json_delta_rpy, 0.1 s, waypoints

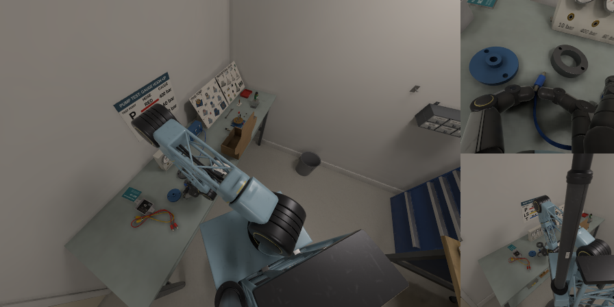R 535 276 10, 61 47 -64, 69 -71 13, 5, tips 0 -17 157, 30 124 157, 0 11 160, -30 125 156. Base. Camera 8 176 988, 56 -23 -80, -38 -93 0

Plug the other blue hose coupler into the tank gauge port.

{"arm": {"position": {"x": 0.5, "y": -0.7, "z": -2.0}, "rotation": {"roll": 0.8, "pitch": 0.3, "yaw": -0.2}, "grip": 0.00, "thumb": {"thumb_x": 0.0, "thumb_y": 1.9, "thumb_z": -1.6}, "index": {"index_x": 0.0, "index_y": -7.0, "index_z": 6.0}, "middle": {"middle_x": 0.0, "middle_y": -5.6, "middle_z": -2.4}, "ring": {"ring_x": 0.0, "ring_y": -7.0, "ring_z": 6.0}}}
